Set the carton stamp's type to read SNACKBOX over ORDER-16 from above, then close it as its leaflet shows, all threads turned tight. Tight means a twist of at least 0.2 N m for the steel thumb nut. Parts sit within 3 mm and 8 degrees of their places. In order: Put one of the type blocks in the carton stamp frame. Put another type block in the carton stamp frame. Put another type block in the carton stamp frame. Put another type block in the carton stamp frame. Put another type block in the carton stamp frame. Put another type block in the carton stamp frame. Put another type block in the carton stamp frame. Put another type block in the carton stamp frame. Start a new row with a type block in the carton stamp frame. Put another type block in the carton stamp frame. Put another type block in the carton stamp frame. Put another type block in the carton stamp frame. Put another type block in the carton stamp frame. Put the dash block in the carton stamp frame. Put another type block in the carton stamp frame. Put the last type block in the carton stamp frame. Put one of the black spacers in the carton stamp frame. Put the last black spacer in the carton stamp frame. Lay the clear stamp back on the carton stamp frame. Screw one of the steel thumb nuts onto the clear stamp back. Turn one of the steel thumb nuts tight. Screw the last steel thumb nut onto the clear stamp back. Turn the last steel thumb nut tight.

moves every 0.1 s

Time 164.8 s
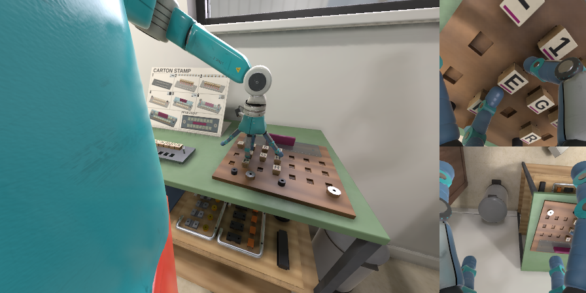C530 R595474255501600500451500587126t500427623i572500623m500572623r428500623e600451191 L525568357500600500537500593033t500524623i594500610m500477623r406500610e463478367 E560530

L499500500
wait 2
Lt500493500m500504501
hold
Lm500505500
Lm500505499
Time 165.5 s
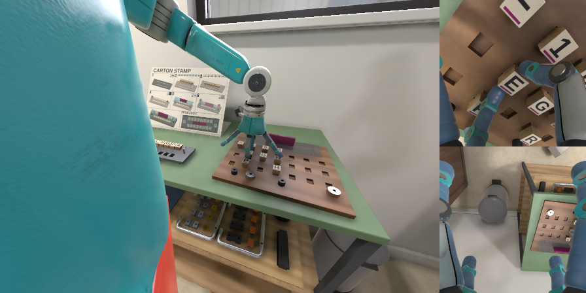C530 R595474255501600500451500587126t500427623i572500623m500572623r428500623e600451191 L525568357500600500537500593024t500517623i594500610m500480624r406500610e463478367 E560530

Lm500503499
Lm500504499
Lt500499499m500505499
Lt500498499m500506498
Lt500497498m500507498
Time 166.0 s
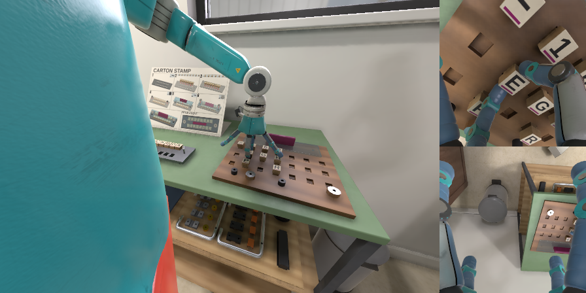C530 R595474255501600500451500587126t500427623i572500623m500572623r428500623e600451191 L525568357500600500537500593021t500518623i594500610m500483624r406500610e463478367 E560530

Lt500496498
Lt500495498m500506497
Lt500494498
Lt500498499i502500498m500505498r498500498
Lt500491496i500500499m500514493r501500500
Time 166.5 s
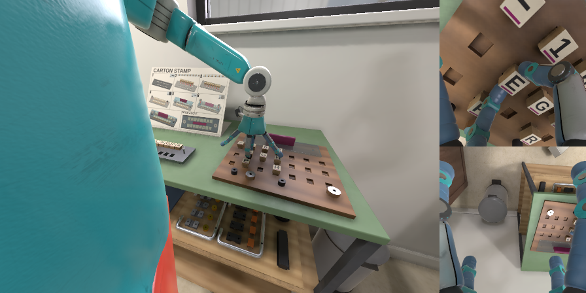C530 R595474255501600500451500587126t500427623i572500623m500572623r428500623e600451191 L525568357500600500537500593020t500517623i594500610m500483623r406500610e463478367 E560530

L500498499t500486492i497500502m500523487r503500502
L500497499t500483491i495500504m500525485r505500504
L499495499i495500504r504500503
L499489500i497500502r503500502e500493500
L497482500i498500501r502500502e497488500
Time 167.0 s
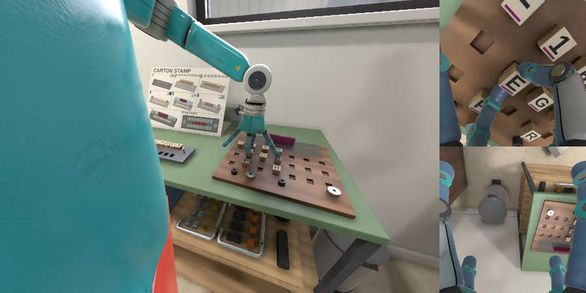C530 R595474255501600500451500587126t500427623i572500623m500572623r428500623e600452191 L525566357500600500537500593018t500517623i587500616m500485623r414500617e463477367 E560530

L488472501t500484491
L476467502i497500502
L460476504500499500500i495500503
L449489505r501500501
L444497505499499500500
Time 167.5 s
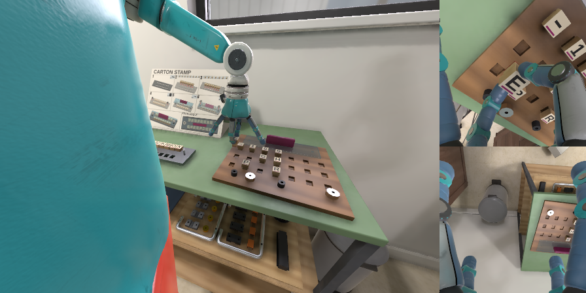C530 R595475255501600500451500587126t500427623i572500623m500572623r428500623e600452191 L510556359500600500536500593018t500516623i582500619m500485623r415500617e446467366 E560530

L444499505499499500500
L443499505
L444499505500499501500i498500501
L444499506
L444500506500499500500e466479475
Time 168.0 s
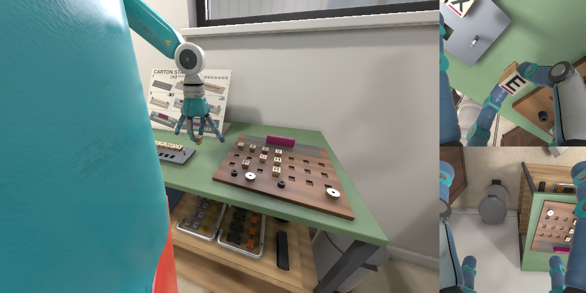C530 R595475255501600500451500587126t500427623i572500623m500572623r428500623e600452191 L480556362500600500535500594018t500516623i580500620m500485623r416500618e424456357 E560530

L443500505500498500500e469480473
L444499505
L443498506500499500500
L445500506500499500500
L449507505
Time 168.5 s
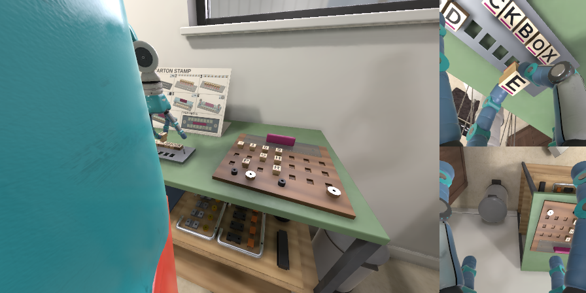C530 R595474255501600500451500587126t500427623i572500623m500572623r428500623e600452191 L450554365500600500532500595018t500516623i579500621m500485623r416500618e411444343 E560530

L457515504500499500500
L473519503
L489519501
L498512500
hold
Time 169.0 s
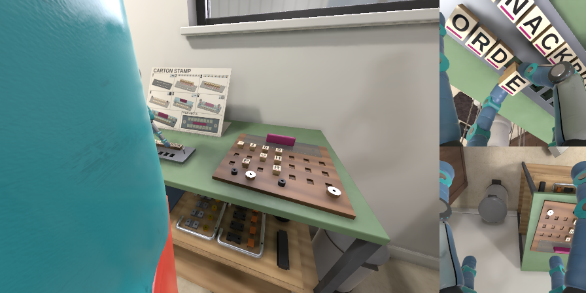C530 R595474255501600500451500587126t500427623i572500623m500572623r428500623e600452191 L438563367500600500532500595018t500516623i579500621m500485623r416500618e412445345 E560530

hold
L500499499
hold
Lt500483490i505500497m500523486r496500497
Li507500495
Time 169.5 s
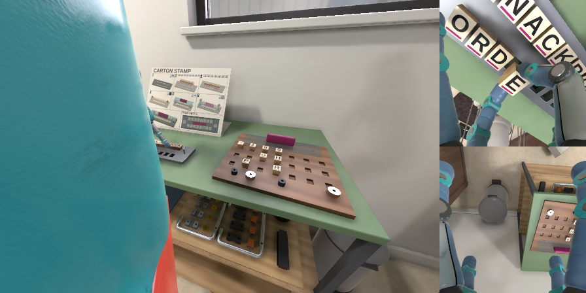C530 R595474255501600500451500587126t500427623i572500623m500572623r428500623e600452191 L438563367500600500532500595018t500516623i580500620m500485623r416500618e412445345 E560530

Li508500495
Lt500484491i508500494r496500497
Li509500494
Li508500494
Li507500494
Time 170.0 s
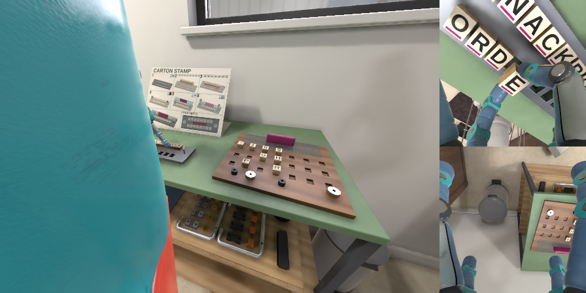C530 R595474255501600500451500587126t500427623i572500623m500572623r428500623e600452191 L438563367500600500532500595018t500516622i592500612m500485623r414500617e412445345 E560530

hold
hold
hold
L500500500
L500502500501500499500
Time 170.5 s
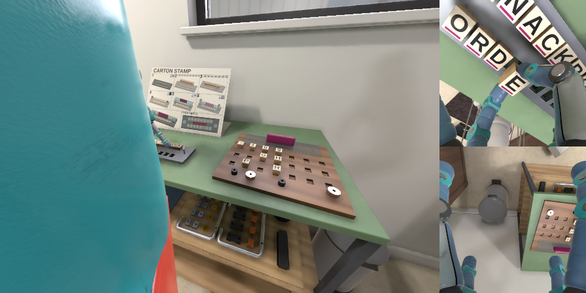C530 R595474255501600500451500587126t500427623i572500623m500572623r428500623e600452191 L438564367500600500532500595018t500516622i596500608m500485623r414500617e412446345 E560530

L500504499
L499504499
L499504500
L499504500
L499504500
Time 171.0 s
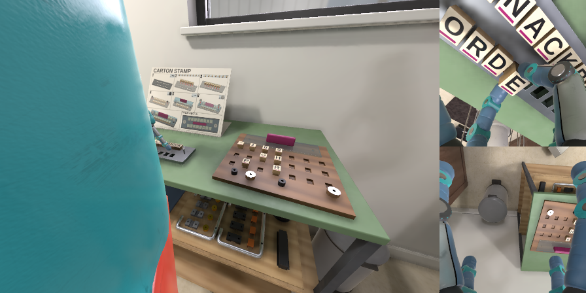C530 R595474255501600500451500587126t500427623i572500623m500572623r428500623e600452191 L438566367501600501532499595018t500516622i596500608m500485623r414500617e413447347 E560530

L500503500
L500503500
L499504500
L499503500
hold
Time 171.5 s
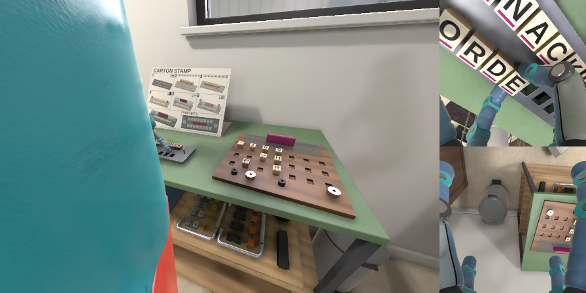C530 R595474255501600500451500587126t500427623i572500623m500572623r428500623e600452191 L438569367501600501532499595018t500516622i596500608m500485623r414500616e414449348 E560530

hold
Lt500486493i502500498m500520489r497500498
L500498499t500494497i501500499m500509496r499500499
Lt500501500i499500500m500499500r501500500
L500496500t500502500i499500501m500498500r501500501
L500489500t500503500m500497500
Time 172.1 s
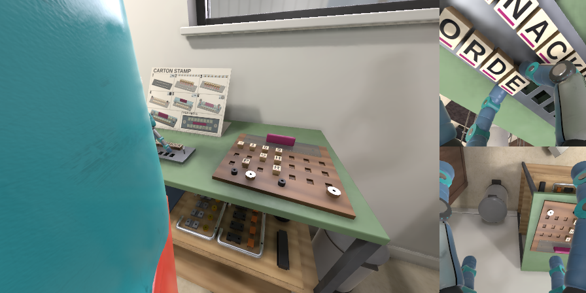C530 R595474255501600500451500587126t500427623i572500623m500572623r428500623e600452191 L438568367501600501532499595022t500518623i595500609m500483623r414500616e414448348 E560530

L503482499t500504500m500497500
L515476495t500505500i501500500m500494500r496500497e491490488
L529475491500501500500t500503500m500495500r494500495e493494491
L542483488
L550493485500501500500r494500495
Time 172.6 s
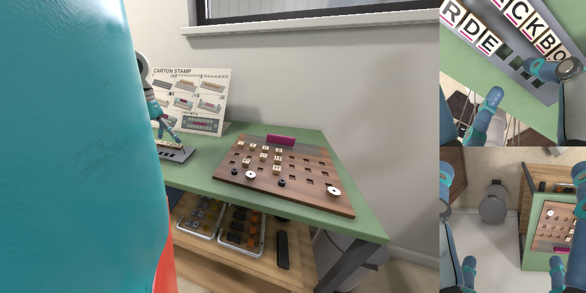C530 R595474255501600500451500587126t500427623i572500623m500572623r428500623e600452191 L450558363501600501532499595032t500523623i597500608m500477623r409500613e412445344 E560530

L554498485500501500500r495500496
L555499485500501500500
L554499484
L554498483500501500500
L554498484
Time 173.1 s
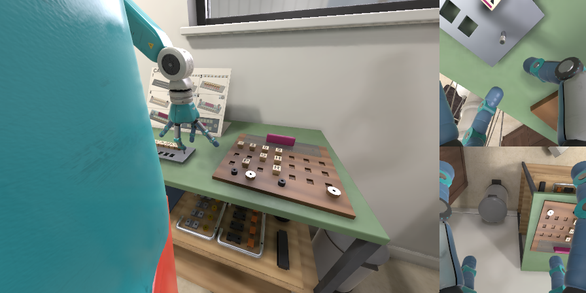C530 R595474255501600500451500587126t500427623i572500623m500572623r428500623e600452191 L479558355501600501534499594033t500523623i597500608m500477623r404500609e424456357 E560530

L554499484499501500500
L553499485t500501500e546522519
L553498484500501500500
L555498484
L555499484500501500500
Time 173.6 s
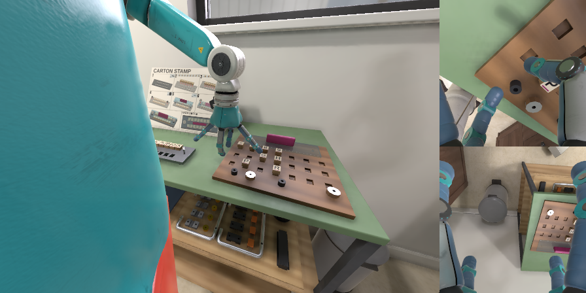C530 R595474255501600500451500587126t500427623i572500623m500572623r428500623e600452191 L508558346500600500535500594034t500524623i597500608m500477623r404500609e448468366 E560530

L553498484
L553498484500501500500
L551500485
L547503486500501499500e546511493
L533508490
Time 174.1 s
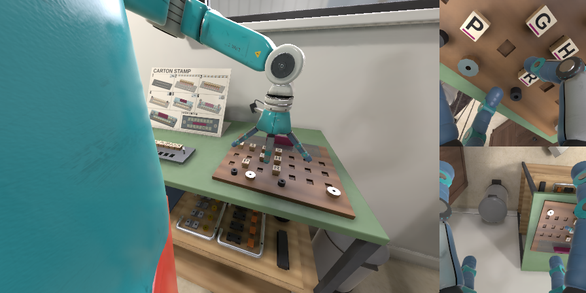C530 R595474255501600500451500587126t500427623i572500623m500572623r428500623e600452191 L536559338500600500537500593034t500524623i597500608m500477623r404500609e475477365 E560530

L517512494
L506509497500500500500
L501503499
hold
hold
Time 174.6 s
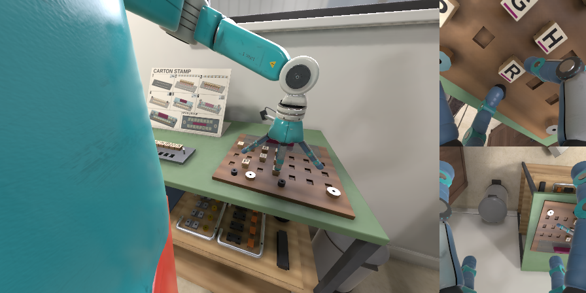C530 R595474255501600500451500587126t500427623i572500623m500572623r428500623e600452191 L541563337500600500537500593034t500524623i597500608m500477623r404500609e480480364 E560530

L499504500
L498510499
L498512499
L499509500
L499505500
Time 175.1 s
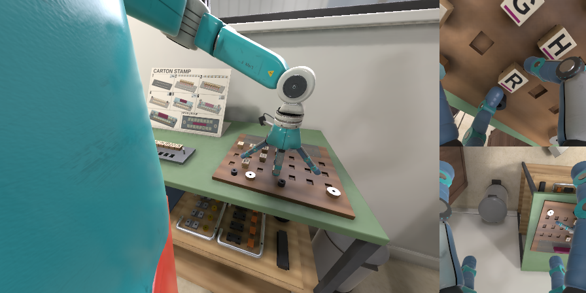C530 R595474255501600500451500587126t500427623i572500623m500572623r428500623e600452191 L540568337500600500537500593034t500524623i597500608m500477623r404500609e481483363 E560530

hold
hold
hold
Lt500493500i503500497m500505500r497500497
hold
Li503500497m500505500r497500497
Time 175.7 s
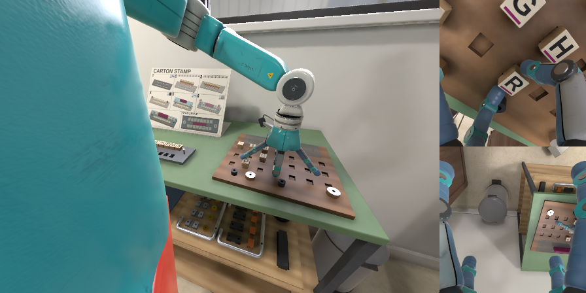C530 R595474255501600500451500587126t500427623i572500623m500572623r428500623e600452191 L540568337500600500537500593025t500518623i598500607m500480623r403500608e481483363 E560530

Li503500497m500504500r497500497
Li503500497r497500497
Lt500499500m500503499r497500497
Lt500498500m500504499
Lt500497500m500506498
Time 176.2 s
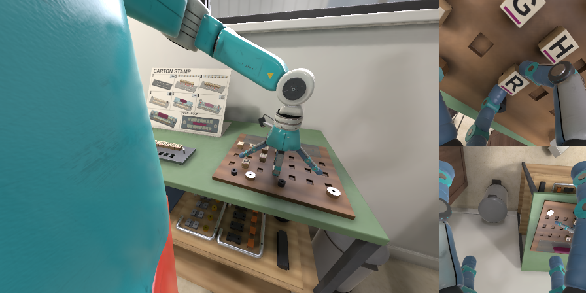C530 R595474255501600500451500587126t500427623i572500623m500572623r428500623e600452191 L540568337500600500537500593022t500517623i601500604m500482624r400500604e481483363 E560530

Lt500496500m500506498r499500499
Lm500507497
Lt500496498
Lt500495497
Li495500505m500504498r505500505
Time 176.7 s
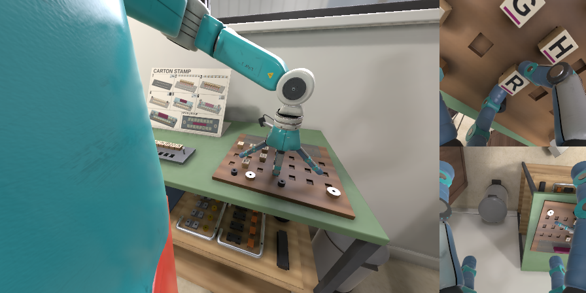C530 R595474255501600500451500587126t500427623i572500623m500572623r428500623e600452191 L540568337500600500537500593020t500517624i601500604m500483623r399500604e481483363 E560530

Lt500488495i494500506m500514494r506500506
L500498499t500483491m500522487r506500506
L500497499t500481490i495500505m500526484r506500505
L500495499t500483490i495500505r506500505
L499489500t500483491i494500505r506500504
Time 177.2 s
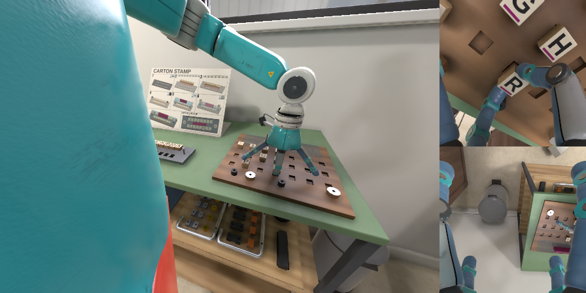C530 R595474255501600500451500587126t500427623i572500623m500572623r428500623e600452191 L540567337500600500537500593018t500515623i593500611m500483623r408500612e481483363 E560530

L497481501i493500505r505500504
L488471503i495500504r505500504
L476466506i494500504r506500504
L461476510500499500500i494500504
L450490513i496500503r505500503
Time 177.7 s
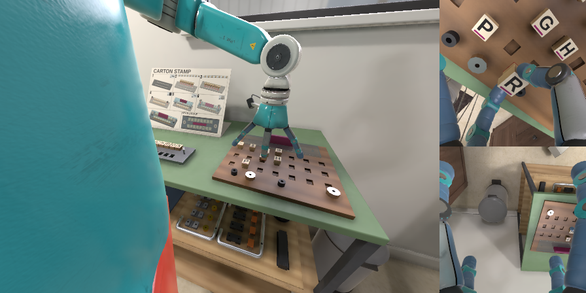C530 R595474255501600500451500587126t500427623i572500623m500572623r428500623e600452191 L528555340500600500536500593018t500515623i584500618m500483623r416500618e470474366 E560530

L445498515i496500502r505500503
L444499516500499500500r506500503
L445499515i499500500m500526484r504500502
L445499515i497500501r503500501
L445499515499499501500i496500502r503500501
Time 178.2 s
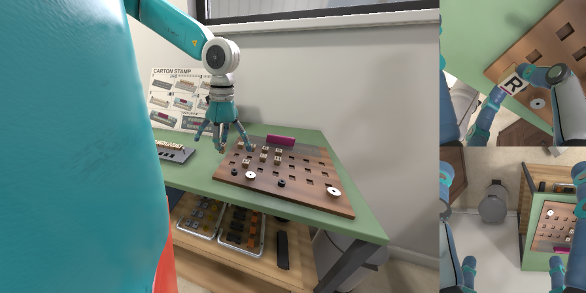C530 R595474255501600500451500587126t500427623i572500623m500572623r428500623e600452191 L502555348500600500535500594018t500515623i581500619m500483623r422500621e442465365 E560530

L445499516
L445499515500499500500i495500502r502500501
L446499514500499500500
L445499515500499500500
L446500516500499500500
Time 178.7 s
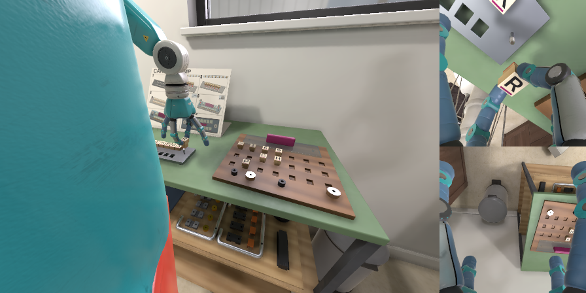C530 R595474255501600500451500587126t500427623i572500623m500572623r428500623e600452191 L470555357500600500533500594018t500515623i575500622m500483623r424500622e420452353 E560530

L445499516e473481473
L446500515500499500500e477484475
L451506513
L457514512500499501500
L474518508
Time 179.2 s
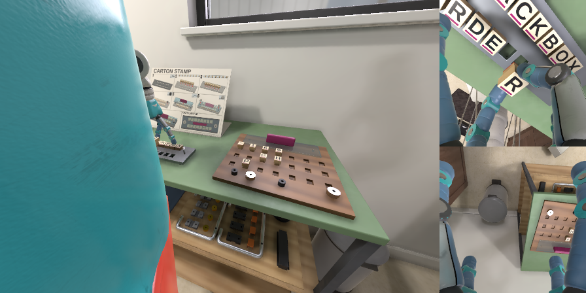C530 R595474255501600500451500587126t500427623i572500623m500572623r428500623e600452191 L445559365500600500532500595018t500515623i575500622m500483623r424500622e411445343 E560530

L490519503
L498512500
hold
L499499499
hold
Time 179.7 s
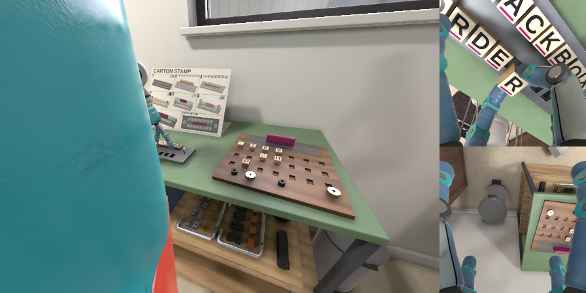C530 R595474255501600500451500587126t500427623i572500623m500572623r428500623e600452191 L443563365500600500532500595018t500515623i575500622m500483623r424500622e413447346 E560530

Lt500484491i506500497m500527483r494500497
Li510500495r493500496
Li510500495
Li510500494m500526483r496500498
L500499500500500499500i509500494
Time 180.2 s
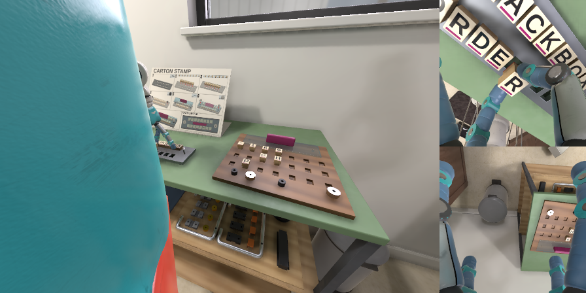C530 R595474255501600500451500587126t500427623i572500623m500572623r428500623e600452191 L443563365500600500532500595018t500515623i586500616m500484623r417500618e413447346 E560530

Li509500493
Li509500493
Li508500493m500526484
hold
hold
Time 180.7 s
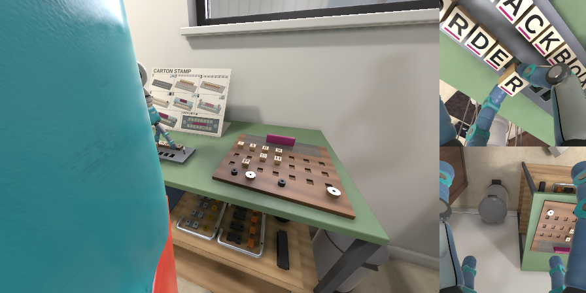C530 R595474255501600500451500587126t500427623i572500623m500572623r428500623e600452191 L443563365500600500532500595018t500515623i597500607m500484623r417500618e413447346 E560530

L499499500501500500500
L499500500503500500500
L500501500503500499500
L500503500
L500505500
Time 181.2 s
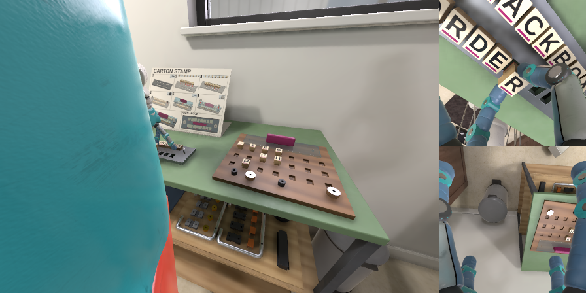C530 R595474255501600500451500587126t500427623i572500623m500572623r428500623e600452191 L443565365501600503532497595018t500515623i597500607m500484623r417500618e413447346 E560530

L500505500
L500505500
L499504499
L499505499
L500505500
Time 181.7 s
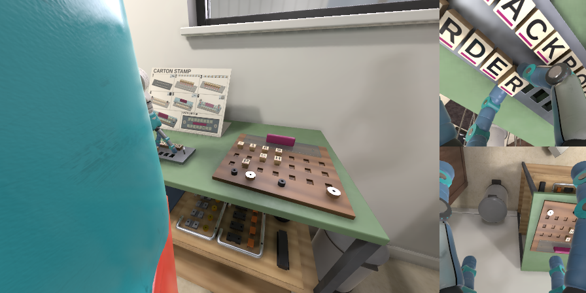C530 R595474255501600500451500587126t500427623i572500623m500572623r428500623e600452191 L443568365501600503532497595018t500515623i597500607m500484623r417500618e414449348 E560530

L500504500
hold
hold
Lt500486493m500523487
L499498500t500494497m500510495
Lt500501500i499500500m500499500
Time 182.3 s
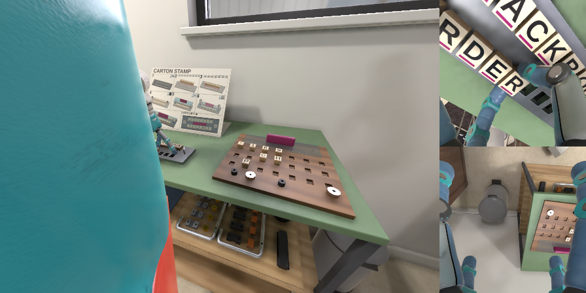C530 R595474255501600500451500587126t500427623i572500623m500572623r428500623e600452191 L443569365501600503532497595019t500516624i597500607m500483623r417500618e415450349 E560530

L500496500t500502500i499500500m500498500
L500490500t500502500i501500499m500497500
L502483500t500503500i503500498m500497500
L513477500t500506499i503500498m500494500r495500497
L527474502500501500500i501500500m500496500r491500494
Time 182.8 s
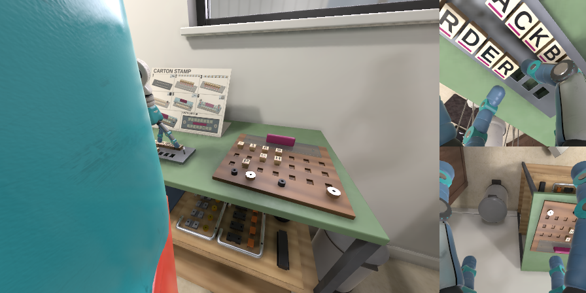C530 R595474255501600500451500587126t500427623i572500623m500572623r428500623e600452191 L447561365501600503532497595030t500521623i597500607m500478623r415500617e413447346 E560530

L540482504r490500493
L549492506499501501500r492500494
L553498506r495500495
L553499506499501500500
L552499505
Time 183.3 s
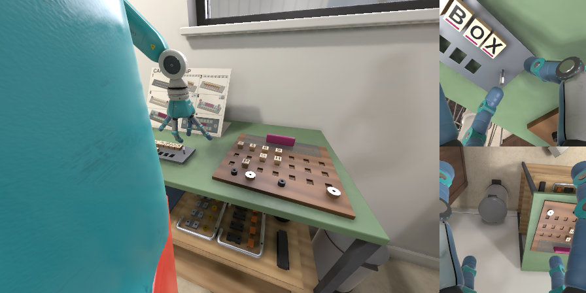C530 R595474255501600500451500587126t500427623i572500623m500572623r428500623e600452191 L474558368500600501534499594034t500524623i597500608m500477623r407500611e421454354 E560530

L553498506500502500500r497500497
L553498506500502500500r497500497
L553499506e539519518
L552499505499501500500e540515515
L552499505
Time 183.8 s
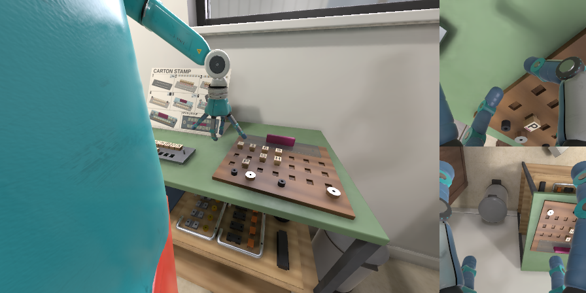C530 R595474255501600500451500587126t500427623i572500623m500572623r428500623e600452191 L502558371500600500536500593034t500524623i597500608m500477623r408500612e440464364 E560530

L550501505500501500500
L544503505500501500500
L530508503
L517511501
L506508500
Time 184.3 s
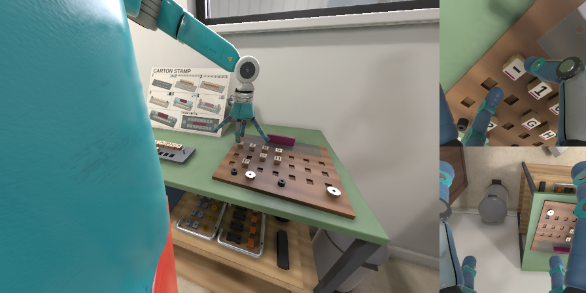C530 R595474255501600500451500587126t500427623i572500623m500572623r428500623e600452191 L520562373500600500537500593034t500524623i597500608m500477623r408500612e457472367 E560530

hold
hold
hold
L499499500
L499500500
L500504500
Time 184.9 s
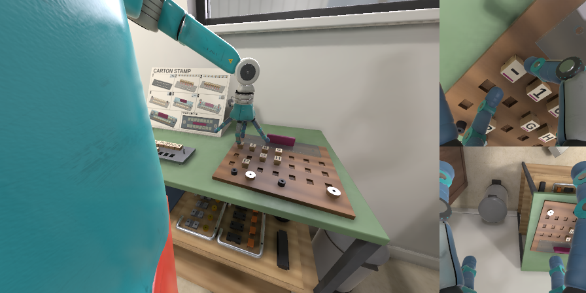C530 R595474255501600500451500587126t500427623i572500623m500572623r428500623e600452191 L520563373500600500537500593034t500524623i597500608m500477623r408500612e458472367 E560530

L500509501
L500511501
L499510500
L499505499
hold
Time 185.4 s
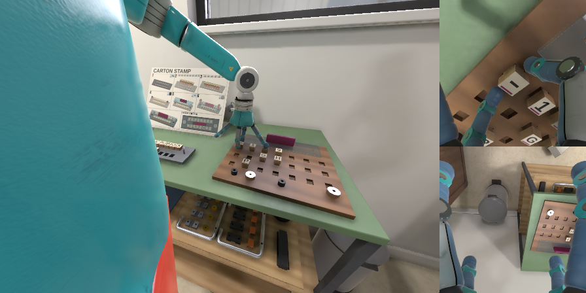C530 R595474255501600500451500587126t500427623i572500623m500572623r428500623e600452191 L520568373500600500537500593034t500524623i597500608m500477623r408500612e459475367 E560530

hold
Lt500493500i503500497m500504500
hold
Li503500497m500505500
Li502500498m500505500
hold
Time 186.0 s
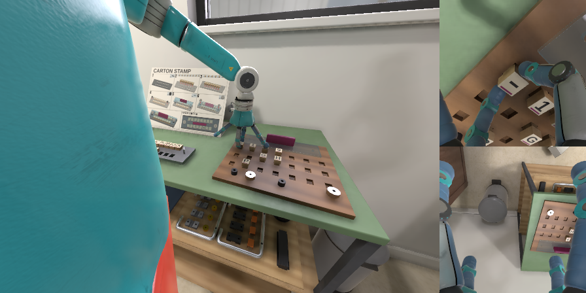C530 R595474255501600500451500587126t500427623i572500623m500572623r428500623e600452191 L520568373500600500537500593023t500517623i600500605m500481623r408500612e459475367 E560530

Li501500499
Lt500499500i501500499m500504499
Lt500498500m500505499
Lt500497500m500506498
Lt500496500m500506498
Lt500495499
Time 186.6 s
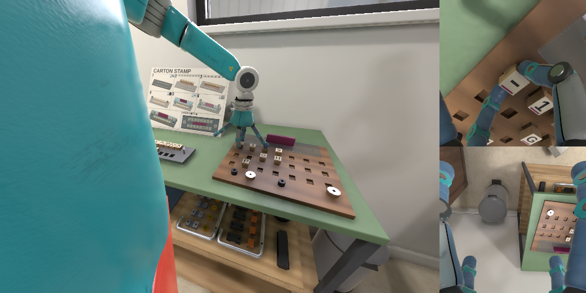C530 R595474255501600500451500587126t500427623i572500623m500572623r428500623e600452191 L520568373500600500537500593021t500517624i601500604m500483624r408500612e459475367 E560530

Lt500494498m500506497
Li496500504m500505498
Lt500489494i494500506m500515493r498500498
L500498500t500483491m500523487r501500500
L500497500t500481490i494500505m500527484r503500502
